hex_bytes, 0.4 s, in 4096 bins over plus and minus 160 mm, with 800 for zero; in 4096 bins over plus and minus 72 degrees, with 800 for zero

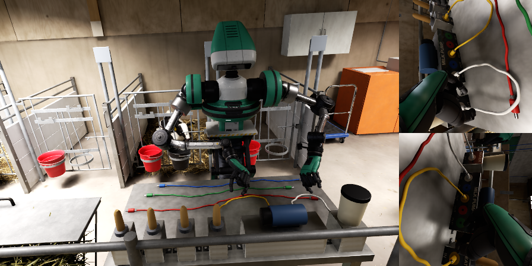R 135 662 842, -34 68 -65, 87 -3 -49, 22, tips 15 21 124, 15 73 125, 7 44 74, -10 40 66, -22 39 59. L 474 662 843, 35 86 -38, 87 -15 47, 21, tips 15 -21 125, 15 -72 125, 7 -43 74, -9 -41 66, -22 -39 60. Base. Camera 771, -2 41 91, 100 5 0

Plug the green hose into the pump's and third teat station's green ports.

6CE2808FD934821931C498008008008008008008008008008008008008008008009D682A6E86A68626F9C75800800800800800800800800800800800800800800800800800800
